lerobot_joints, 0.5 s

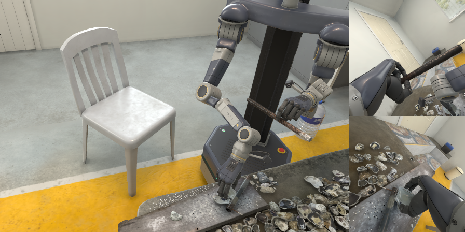R joints -4 42 -57 59 -1 -70 78, 579 21 92, 4 8 -100, 95 -31 1, 41, tips 15 19 124, 24 75 126, 6 75 125, -10 41 62, -22 39 57. L joints 6 -5 -5 137 30 -54 -23, 449 108 389, 66 -29 -69, -64 27 -72, 2, tips 18 -37 105, 18 -62 107, 6 -45 63, -10 -43 56, -22 -42 50. Torso joints 332. Camera 1341 105 1021, -72 -32 -61, -45 89 5
{"right_j1.pos": -3.9, "right_j2.pos": 42.0, "right_j3.pos": -57.5, "right_j4.pos": 59.1, "right_j5.pos": -1.1, "right_j6.pos": -69.6, "right_j7.pos": 78.0, "right_grip.pos": 43, "right_thumb_x.pos": 14.8, "right_thumb_y.pos": 19.1, "right_thumb_z.pos": 124.1, "right_index_x.pos": 23.8, "right_index_y.pos": 75.1, "right_index_z.pos": 125.6, "right_middle_x.pos": 6.2, "right_middle_y.pos": 75.1, "right_middle_z.pos": 125.1, "right_ring_x.pos": -9.7, "right_ring_y.pos": 40.6, "right_ring_z.pos": 62.5, "right_little_x.pos": -21.7, "right_little_y.pos": 39.3, "right_little_z.pos": 56.6, "left_j1.pos": 6.1, "left_j2.pos": -4.9, "left_j3.pos": -5.3, "left_j4.pos": 136.9, "left_j5.pos": 30.3, "left_j6.pos": -53.6, "left_j7.pos": -22.5, "left_grip.pos": 2, "left_thumb_x.pos": 17.8, "left_thumb_y.pos": -36.6, "left_thumb_z.pos": 105.2, "left_index_x.pos": 17.9, "left_index_y.pos": -61.8, "left_index_z.pos": 107.0, "left_middle_x.pos": 6.3, "left_middle_y.pos": -44.8, "left_middle_z.pos": 62.9, "left_ring_x.pos": -10.1, "left_ring_y.pos": -43.2, "left_ring_z.pos": 55.6, "left_little_x.pos": -22.0, "left_little_y.pos": -42.1, "left_little_z.pos": 50.4, "t1.pos": 331.9}

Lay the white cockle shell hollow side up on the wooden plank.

{"right_j1.pos": 1.1, "right_j2.pos": 47.8, "right_j3.pos": -52.8, "right_j4.pos": 44.6, "right_j5.pos": 4.4, "right_j6.pos": -56.6, "right_j7.pos": 67.5, "right_grip.pos": 39, "right_thumb_x.pos": 14.9, "right_thumb_y.pos": 20.8, "right_thumb_z.pos": 124.3, "right_index_x.pos": 23.6, "right_index_y.pos": 74.4, "right_index_z.pos": 125.4, "right_middle_x.pos": 6.2, "right_middle_y.pos": 74.3, "right_middle_z.pos": 125.1, "right_ring_x.pos": -9.7, "right_ring_y.pos": 40.5, "right_ring_z.pos": 62.7, "right_little_x.pos": -21.5, "right_little_y.pos": 39.3, "right_little_z.pos": 56.5, "left_j1.pos": 6.1, "left_j2.pos": -4.8, "left_j3.pos": -5.3, "left_j4.pos": 137.2, "left_j5.pos": 30.1, "left_j6.pos": -54.0, "left_j7.pos": -22.3, "left_grip.pos": 0, "left_thumb_x.pos": 19.4, "left_thumb_y.pos": -55.8, "left_thumb_z.pos": 93.5, "left_index_x.pos": 22.7, "left_index_y.pos": -42.3, "left_index_z.pos": 93.7, "left_middle_x.pos": 6.3, "left_middle_y.pos": -44.3, "left_middle_z.pos": 63.4, "left_ring_x.pos": -10.4, "left_ring_y.pos": -42.6, "left_ring_z.pos": 55.8, "left_little_x.pos": -21.7, "left_little_y.pos": -42.1, "left_little_z.pos": 50.3, "t1.pos": 332.1}
